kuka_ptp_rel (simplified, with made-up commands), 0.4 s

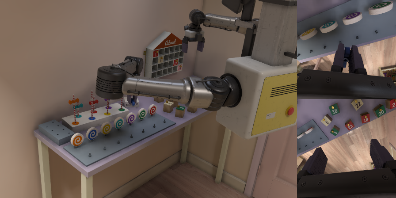R joints 113 20 -94 83 -69 96 -116, 544 -59 348, 0 0 -100, 0 -100 0, 94. L joints 109 72 -112 120 94 -84 34, 424 362 168, 0 -1 -100, -23 -97 1, 14. Torso joints 339. Base. Camera -728 986 764, 78 -48 -41, -50 -86 7

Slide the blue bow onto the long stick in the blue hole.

R: PTP_REL {A1 -0.04, A2 0.02, A3 -0.02, A4 0.06, A5 -0.03, A6 -0.05, A7 0.02}
L: PTP_REL {A1 4.59, A2 -1.28, A3 1.32, A4 -10.23, A5 4.51, A6 -5.52, A7 -25.62}
L: GRIP(10.0)
